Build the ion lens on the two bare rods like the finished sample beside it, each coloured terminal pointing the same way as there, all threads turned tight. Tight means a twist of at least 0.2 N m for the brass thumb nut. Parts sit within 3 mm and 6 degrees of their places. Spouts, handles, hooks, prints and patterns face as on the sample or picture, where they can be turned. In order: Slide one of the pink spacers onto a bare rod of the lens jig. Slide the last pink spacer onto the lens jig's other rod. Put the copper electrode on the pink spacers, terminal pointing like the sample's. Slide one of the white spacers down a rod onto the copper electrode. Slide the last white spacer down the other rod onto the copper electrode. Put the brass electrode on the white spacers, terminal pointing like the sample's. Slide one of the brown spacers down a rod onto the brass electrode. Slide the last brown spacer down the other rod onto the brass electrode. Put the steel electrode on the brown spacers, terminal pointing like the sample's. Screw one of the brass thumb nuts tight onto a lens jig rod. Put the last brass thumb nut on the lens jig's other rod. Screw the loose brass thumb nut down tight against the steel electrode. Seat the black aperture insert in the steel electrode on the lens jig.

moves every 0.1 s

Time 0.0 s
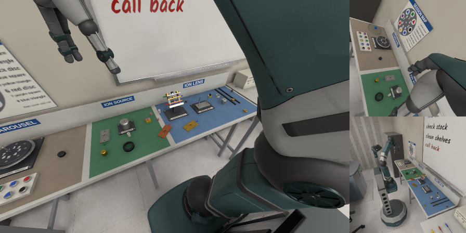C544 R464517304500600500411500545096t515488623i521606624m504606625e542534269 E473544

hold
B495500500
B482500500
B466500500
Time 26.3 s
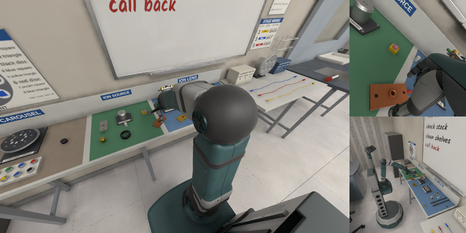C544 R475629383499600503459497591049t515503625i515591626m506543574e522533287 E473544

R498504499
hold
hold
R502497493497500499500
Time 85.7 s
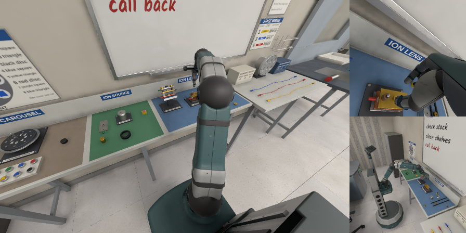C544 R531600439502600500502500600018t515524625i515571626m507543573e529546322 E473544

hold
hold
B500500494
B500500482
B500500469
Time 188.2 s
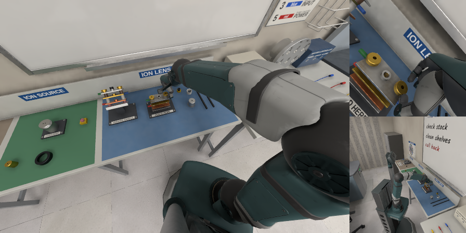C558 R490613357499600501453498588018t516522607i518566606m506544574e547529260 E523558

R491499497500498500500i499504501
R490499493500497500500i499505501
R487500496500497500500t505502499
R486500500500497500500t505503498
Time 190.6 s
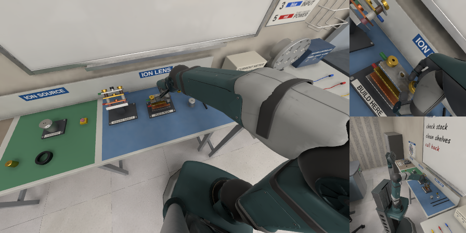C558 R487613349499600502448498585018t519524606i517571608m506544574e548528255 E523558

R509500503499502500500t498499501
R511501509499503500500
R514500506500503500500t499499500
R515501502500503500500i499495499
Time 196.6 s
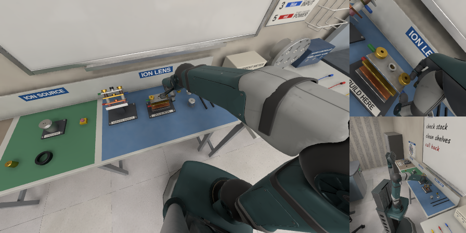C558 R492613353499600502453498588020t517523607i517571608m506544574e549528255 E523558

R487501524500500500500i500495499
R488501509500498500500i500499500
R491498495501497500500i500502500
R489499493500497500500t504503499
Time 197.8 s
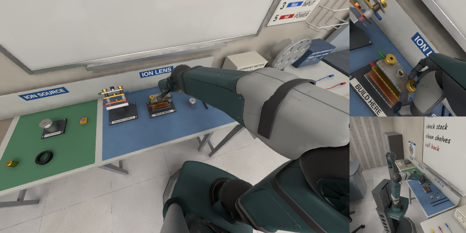C558 R489613349499600502449498586020t518524606i518573608m506544574e549528254 E523558

R512501505i499497500
R507501502500502500500
Ri500494499
Ri500493499
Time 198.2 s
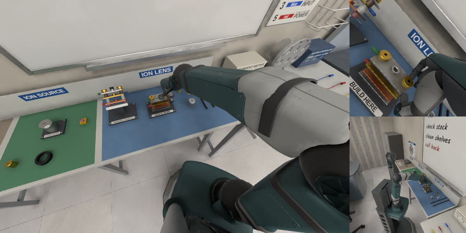C558 R491613351499600502451498587022t517523606i516575608m506544574e549528255 E523558

hold
Ri500492498
R505501498i501492498
R510502499500502500500
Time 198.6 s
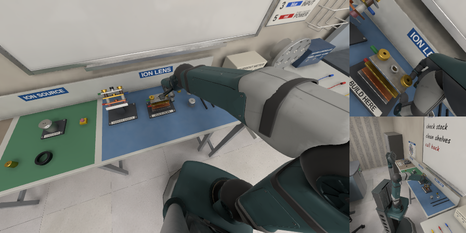C558 R492613351499600502452498588021t517523606i516574609m506544574e549528254 E523558

R503501510i501491497
R490501524
R485501520500499500500
R489501504500498500500i499503501
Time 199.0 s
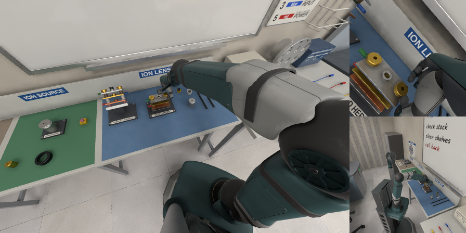C558 R489613357499600501452499588019t514521607i518566606m506544574e546529260 E523558

R491498494501497500500i499505502
R489500494500497500500t504503500
R486500497500497500500t505503499
R486500500t505504498i500501500
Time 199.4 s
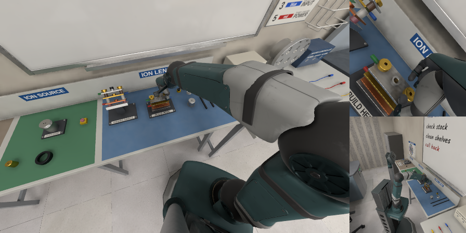C558 R484613354499600502449498586021t517521608i517570608m506544574e545529260 E523558

R497500490500499500500
R511500476t501503498
R516499480t499500500
R512500497500502500500t498499501
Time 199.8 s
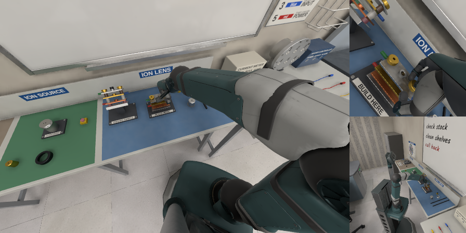C558 R487613348499600502448498585018t519524605i517572608m506544574e548528255 E523558

R509501507499503500500
R513500508499503500500
R516501505499503500500
R517502504500504500500
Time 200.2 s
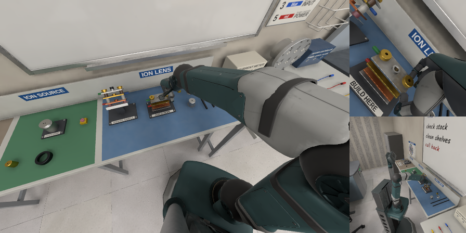C558 R492613351499600502451498587021t517523607i517576609m506544574e549528254 E523558

R505501512i499494499
R491500525500501500500i500494499
R486501520
R489500503500498500500i500500499
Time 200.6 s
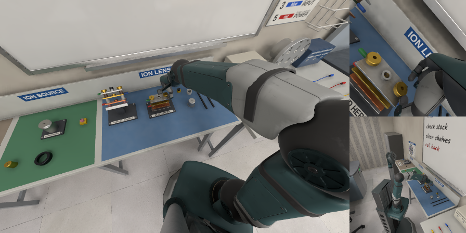C558 R489614357499600501453499588021t515520607i517570608m506544574e546529260 E523558

R490498493501497500500i500501500
R489500494501497500500
R495500494502495498500t506503498
R504499494505492495500t507504498
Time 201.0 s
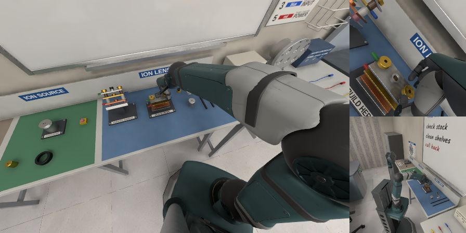C558 R486613354500600503448498585021t515521607i517570608m506544574e546529259 E523558

R508499496506489493500t504504498
R505499497506489493500
R501499499506488493500t499500500
R500500500506488492500t498499501
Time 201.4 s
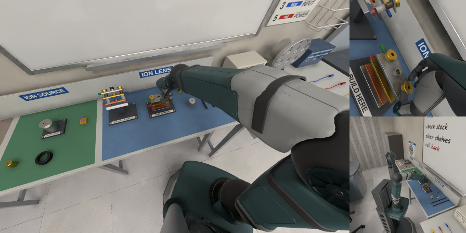C558 R489613353509599513434496575018t519524606i517570608m506544574e548529257 E523558

R500500500506488493500
R499500499507488493500
R499500499505492495500
hold
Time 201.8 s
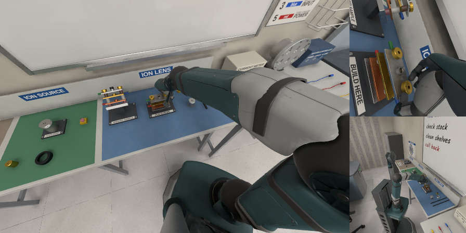C558 R489613354515596524422497563019t517523607i517570608m506544574e548528256 E523558

hold
R500500500500500500500
Rt500504500i500496500
Rt501505500i501495500
Ri501495500
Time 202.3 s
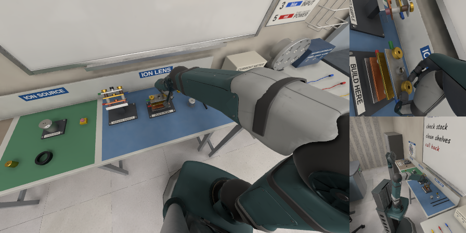C558 R489613354515596524422497563014t517527607i517567608m506544574e548528256 E523558

Rt500503500i500495500
Rt499497500i500495500
Rt500497500i500499500
Rt500505497i501494497m500500499
Rt502515494i503487492m500500497
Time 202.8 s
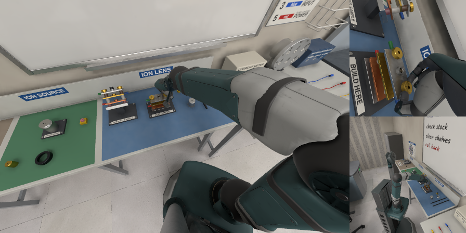C558 R489613354515596524422497563011t517527606i518563607m506544573e548528256 E523558

Rt502522490i504481488
Rt502519491m500500497
Ri503481489m500500497
Rt501515494i502484492m500500497
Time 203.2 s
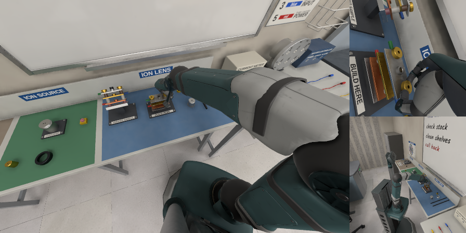C558 R489613354515596524422497563010t518529606i519563608m507544569e548528256 E523558

Rt501512495i502487493m500500497
R500500500498504503500t501514494i503484492m500500497
R501500501494510506500t501511495i503486493m500500497
R501500501492513507500t502514493i503484491m500500497
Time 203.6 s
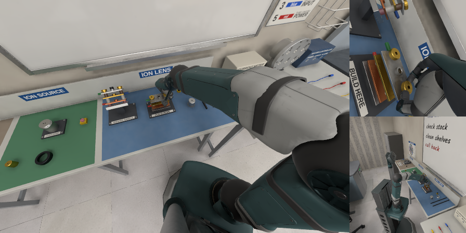C558 R489613353512598517429497570010t516529607i518563608m507544566e548528256 E523558

R502500501493514508500t503516492i503482490m500500497
R502501501494514508500t504518490i504481488m500501498
R501501500494514508500t504520489i503479487
R501501499494513508500t504521488i501478486m500501499
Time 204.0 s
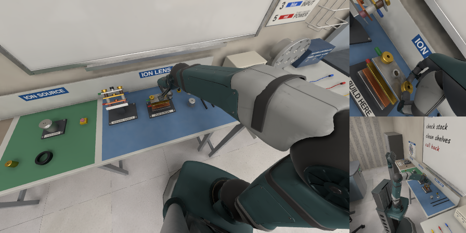C558 R489613353502600506444496583010t514529607i518563608m507545563e548529257 E523558

R502501501495514509500
R503501501495514509500i505478486
R503501500496514509500
R503501500496514510500
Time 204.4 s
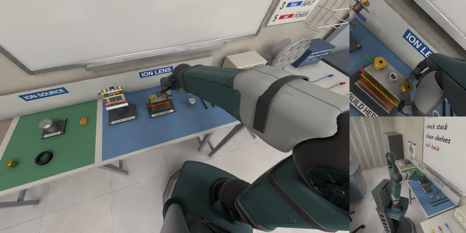C558 R488613353490599500462496592010t514529607i518564609m507545562e548528256 E523558

R502502500497514510500
R502502500497514511500
R502502499497513511500
R502502499498509507500
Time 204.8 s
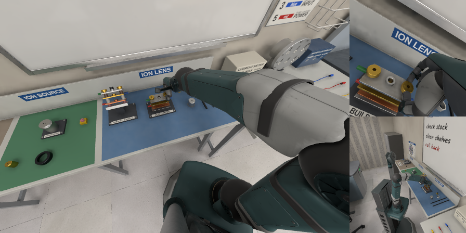C558 R488613353475597498480497598010t513529607i518564609m507545562e549528255 E523558

Rt509521489
hold
hold
R500500500500500500500
hold
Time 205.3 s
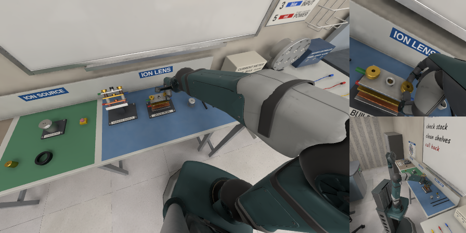C558 R488613353474597498482497598010t513529607i518564609m507545562e549528255 E523558

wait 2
Rt506516493i503484491
Rt502505498i501495498
Rt500499500i500501500
Rt499496501i500503500
